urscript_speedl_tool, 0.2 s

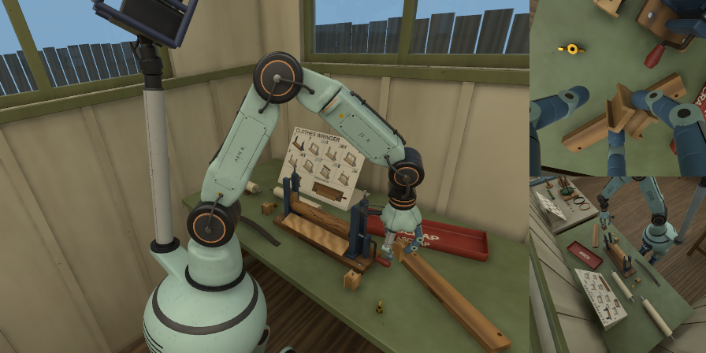R 315 561 633, 9 99 9, 73 -12 67, 44, tips 0 -40 146, 22 12 150, -22 11 150. Base. Camera 740, -4 45 89, 100 8 0

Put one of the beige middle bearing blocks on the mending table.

speedl(in_tool([-0.171, -0.077, 0.202, 0.00, 0.00, 0.00]), a=5)
rq_move(203)
set_thumb([0.000, 0.000, 0.000])
set_index([0.000, 0.000, 0.000])
set_middle([0.000, 0.000, 0.000])
set_base([0.000, 0.000, 0.00])
